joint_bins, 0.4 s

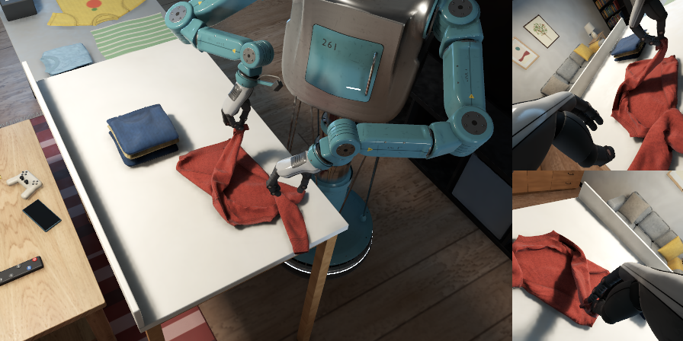R joints 49 50 -68 138 40 -108 107, 324 -201 149, -22 14 -97, 81 -52 -26, 0, tips 11 48 121, 22 55 124, 4 55 125. L joints 71 28 -78 92 70 -55 1, 494 24 175, 0 0 -100, -49 87 0, 40, tips 15 -19 124, 21 -74 125, 4 -74 125. Torso joints 419. Base. Camera 1245 290 1171, -58 -28 -76, -46 89 3

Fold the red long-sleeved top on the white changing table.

131 122 125 125 125 132 115 0 128 128 128 128 128 128 128 128 128 128 128 128 128 128 128 128 106 128 128 128 128 128 128 128 128 128 128 136 138 113
